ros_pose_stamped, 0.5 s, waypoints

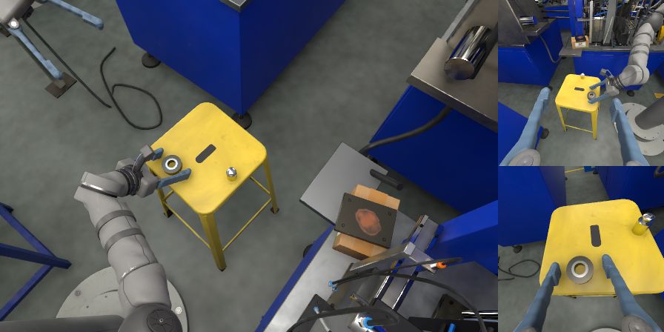R 541 122 671, 69 10 -72, 14 -99 0, 87. L 535 330 966, 26 -80 -55, -96 -18 -20, 124. Camera 434 -286 1541, 27 27 -92, 71 -71 0
right_pose: {position: {x: 0.5409, y: 0.1221, z: 0.6712}, orientation: {x: -0.925, y: -0.064, z: -0.373, w: 0.027}}
right_gripper: {position: 0.0872}
left_pose: {position: {x: 0.5350, y: 0.3299, z: 0.9657}, orientation: {x: 0.645, y: -0.598, z: 0.415, w: 0.233}}
left_gripper: {position: 0.1240}

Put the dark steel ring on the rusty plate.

right_pose: {position: {x: 0.5408, y: 0.1223, z: 0.6712}, orientation: {x: -0.925, y: -0.064, z: -0.373, w: 0.027}}
right_gripper: {position: 0.0401}
left_pose: {position: {x: 0.5349, y: 0.3299, z: 0.9657}, orientation: {x: 0.645, y: -0.598, z: 0.415, w: 0.233}}
